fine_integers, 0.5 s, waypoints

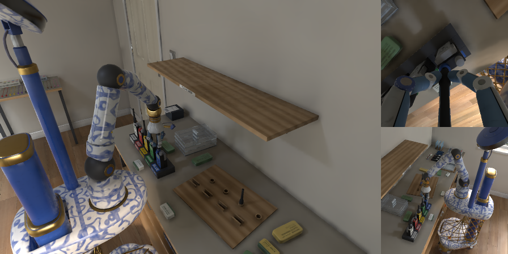R 387 210 178, 0 0 -100, -93 -36 0, 13, tips 0 -14 146, 13 7 146, -13 8 146. Base. Camera -4 -787 915, 44 73 -51, 85 -53 -2
38743,20973,17817,-25916,17719,48,1287,0,-1365,14632,1259,729,14632,-1308,754,14612,0,0,0

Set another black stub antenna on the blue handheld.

38741,20997,16950,-25908,17714,36,11,0,-80,14000,-441,-223,13624,300,-140,13709,-9,-12,0
